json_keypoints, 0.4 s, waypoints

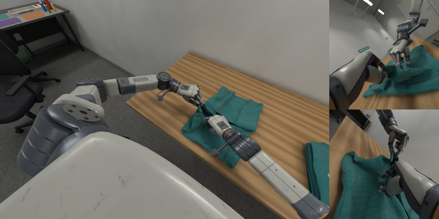R 494 63 33, 33 29 -90, 39 83 40, 15, tips 15 26 124, 15 68 125, 6 44 72, -10 40 65, -22 40 59. L 522 152 105, 21 -64 -74, -14 73 -67, 0, tips 16 -41 122, 17 -55 124, 7 -45 63, -11 -43 56, -22 -42 51. Base. Head 39 54. Camera 107 46 609, 46 37 -81, 63 -78 0
{"right": {"points": [454.2, 28.9, 140.7, 486.8, 48.7, 25.5, 500.4, 77.7, 39.7], "thumb": [14.8, 25.8, 124.3], "index": [15.1, 67.6, 125.5], "middle": [6.3, 44.2, 72.2], "ring": [-9.8, 40.1, 65.4], "little": [-21.7, 39.8, 58.5]}, "left": {"points": [496.9, 228.2, 193.7, 520.6, 159.2, 98.0, 523.4, 144.6, 111.3], "thumb": [15.7, -41.5, 122.3], "index": [16.8, -55.4, 124.3], "middle": [6.6, -45.2, 62.5], "ring": [-10.5, -43.0, 55.7], "little": [-22.0, -41.8, 50.7]}, "base": [0.0, 0.0, 0.000], "head": [0.677, 0.947]}

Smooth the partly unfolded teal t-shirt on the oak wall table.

{"right": {"points": [452.5, 23.5, 164.4, 485.1, 43.3, 49.3, 498.7, 72.3, 63.4], "thumb": [15.4, 25.5, 124.2], "index": [15.6, 67.7, 125.3], "middle": [6.4, 44.1, 73.6], "ring": [-9.9, 39.8, 65.9], "little": [-20.7, 38.8, 59.5]}, "left": {"points": [496.8, 228.2, 193.8, 520.6, 159.2, 98.0, 523.4, 144.6, 111.3], "thumb": [19.8, -72.6, 105.2], "index": [22.7, -23.6, 105.5], "middle": [6.6, -45.2, 62.4], "ring": [-10.7, -43.3, 55.6], "little": [-21.4, -41.4, 51.3]}}
